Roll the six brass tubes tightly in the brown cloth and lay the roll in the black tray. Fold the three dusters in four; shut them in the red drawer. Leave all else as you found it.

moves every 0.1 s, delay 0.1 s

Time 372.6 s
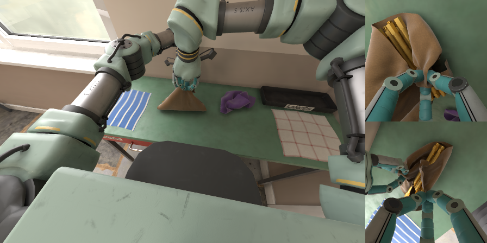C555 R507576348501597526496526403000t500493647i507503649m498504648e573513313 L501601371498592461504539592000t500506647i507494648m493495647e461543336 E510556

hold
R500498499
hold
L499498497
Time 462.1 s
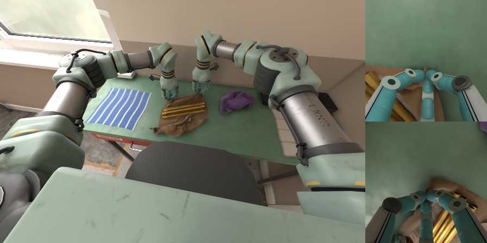C555 R525611378500600500506500400001t500491648i509504649m495504648e562540319 L485617374499600505472495596000t500508646i508494646m494500646e427551333 E510556

R502501499 L497495506
R501501499500501500500 L498495506
R501501499500501500500 L498495506500501500500
R501501499500502500500 L498495507500502500500
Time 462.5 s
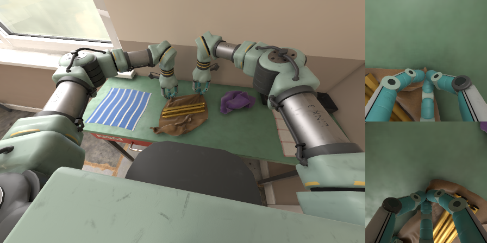C555 R525611379500600500505500400001t500491648i509504649m495504648e562541319 L484616376499600505472495596000t500508646i508494646m494500646e427550333 E510556

R501501499 L498496507499504500500
R501501499 L498497508499505500500
R501501499500501500500 L498498508499506500500
R501501499 L497498508499507500500
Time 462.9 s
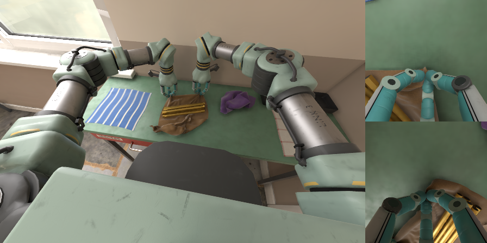C555 R525612379500600500503500400001t500491648i509504649m495504648e561542319 L484616379499600504476496597000t500508646i508494646m494500646e428549333 E510556

R501501499500502500500 L497498507499507500500
R501501499 L496498507499507500500
R502501499 L497499507498507500500
R502501499501501500500 L497499508498507500500
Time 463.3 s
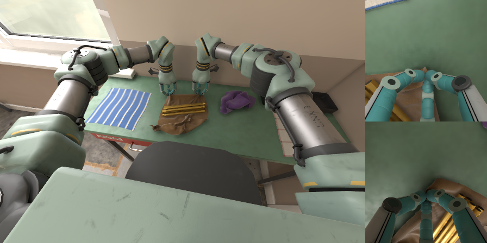C555 R525613379500600499502499400001t500491648i509504649m495504648e560542319 L483616381500600503483498599000t500508646i508494646m494500646e429549333 E510556

R502501499 L497499508499507500500
R502501498500501500500 L497498508499506500500
R502501498500501500500 L497498507499505500500
L497498505499504500500
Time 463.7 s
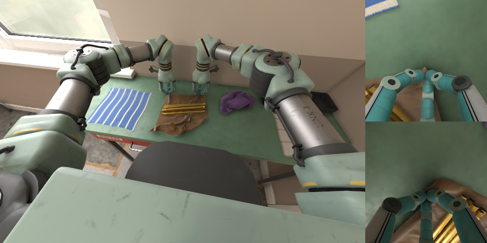C555 R525614380500600500501500400001t500491648i509504649m495504648e560543319 L482616384501600500491500600000t500508646i508494646m494500646e431548334 E510556

R503500498500501500500 L498498503500503501500
L498498501
R503499498
hold
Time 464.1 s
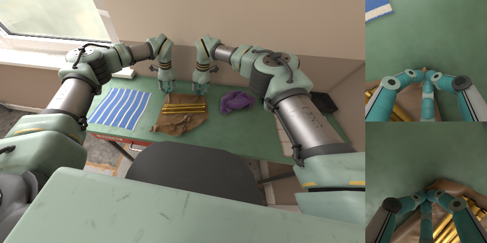C555 R525614380500600500500500400001t500491648i509504649m495504648e560543319 L481616385500600500494500600000t500508646i507494646m494500646e433548334 E510556

hold
R501497497500499500500 L500494497500501500500
R500496496500498500500 L501489495
R499494496500497500500 L502484492500502500500
R498493495500497500500 L502482491500503500500
R498491493 L502481489
